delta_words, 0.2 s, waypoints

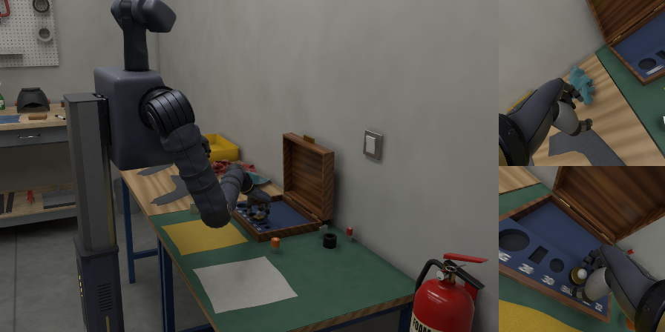R 46 737 1639, 0 100 3, 91 -1 42, 30, tips 16 16 124, 15 77 125, 6 44 68, -10 40 59, -21 39 54. L -204 600 1922, 0 100 0, -88 0 -48, 26, tips 15 -19 124, 15 -75 125, 6 -44 74, -10 -40 66, -21 -39 60. Camera 1607, 0 31 95, 100 -1 0

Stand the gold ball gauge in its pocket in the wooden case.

R right 0 open 2t498498500i500501500m500500506r500501505l500500501 L right 0 close 1t500499500i500499500m500500499r500500499l500500500
